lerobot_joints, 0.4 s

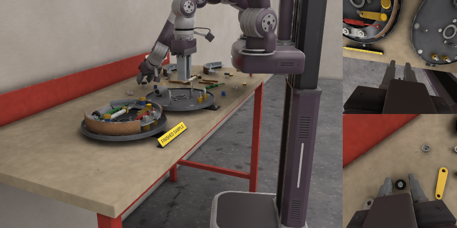R joints -30 50 32 67 -72 46 137, 563 -80 888, 48 -52 -71, -74 -67 -1, 44. L joints 34 9 20 121 0 30 -53, 310 360 1012, 1 1 -100, -33 -94 -1, 24. Torso joints 750. Base. Camera 161 1505 1269, 16 -93 -32, -99 -16 -2
{"right_j1.pos": -29.5, "right_j2.pos": 50.5, "right_j3.pos": 31.6, "right_j4.pos": 67.1, "right_j5.pos": -72.1, "right_j6.pos": 46.2, "right_j7.pos": 137.5, "right_grip.pos": 46, "left_j1.pos": 34.4, "left_j2.pos": 8.9, "left_j3.pos": 20.2, "left_j4.pos": 120.5, "left_j5.pos": -0.2, "left_j6.pos": 29.9, "left_j7.pos": -53.4, "left_grip.pos": 25, "t1.pos": 749.8, "forward.pos": 0.0, "left.pos": 0.0, "turn_left.pos": 0.0}

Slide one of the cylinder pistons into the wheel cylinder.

{"right_j1.pos": -29.5, "right_j2.pos": 50.5, "right_j3.pos": 31.4, "right_j4.pos": 67.1, "right_j5.pos": -71.9, "right_j6.pos": 46.3, "right_j7.pos": 137.2, "right_grip.pos": 0, "left_j1.pos": 34.4, "left_j2.pos": 8.9, "left_j3.pos": 20.2, "left_j4.pos": 120.5, "left_j5.pos": -0.2, "left_j6.pos": 29.9, "left_j7.pos": -53.3, "left_grip.pos": 25, "t1.pos": 749.8, "forward.pos": -0.1, "left.pos": 0.1, "turn_left.pos": 0.0}
